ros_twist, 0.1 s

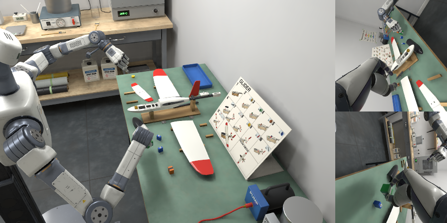R 535 -119 69, 54 17 -82, -29 96 0, 11, tips 15 29 124, 16 65 125, 6 45 63, -10 41 57, -22 41 51. L 579 300 238, 58 -4 -81, -4 100 -7, 13, tips 15 -28 124, 15 -67 125, 6 -44 74, -10 -40 66, -21 -39 60. Base. Camera 228 -1019 1000, 33 71 -62, 91 -42 -1

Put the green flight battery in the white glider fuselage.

right_twist: {linear: {x: 0.042, y: 0.152, z: 0.108}, angular: {x: 0.11, y: 0.20, z: -0.37}}
right_gripper: {position: 0.000}
right_thumb: {thumb_x: 0.011, thumb_y: 0.001, thumb_z: 0.000}
right_index: {index_x: 0.000, index_y: 0.000, index_z: 0.000}
right_middle: {middle_x: 0.000, middle_y: 0.000, middle_z: 0.000}
right_ring: {ring_x: 0.004, ring_y: 0.017, ring_z: -0.008}
right_little: {little_x: -0.006, little_y: 0.017, little_z: -0.014}
left_twist: {linear: {x: 0.000, y: 0.000, z: 0.000}, angular: {x: 0.00, y: 0.00, z: 0.00}}
left_gripper: {position: 0.013}
left_thumb: {thumb_x: 0.000, thumb_y: 0.000, thumb_z: 0.000}
left_index: {index_x: 0.000, index_y: 0.000, index_z: 0.000}
left_middle: {middle_x: 0.000, middle_y: 0.000, middle_z: 0.000}
left_ring: {ring_x: 0.000, ring_y: 0.000, ring_z: 0.000}
left_little: {little_x: 0.000, little_y: 0.000, little_z: 0.000}
cmd_vel: {linear: {x: 0.000, y: 0.000}, angular: {z: 0.00}}
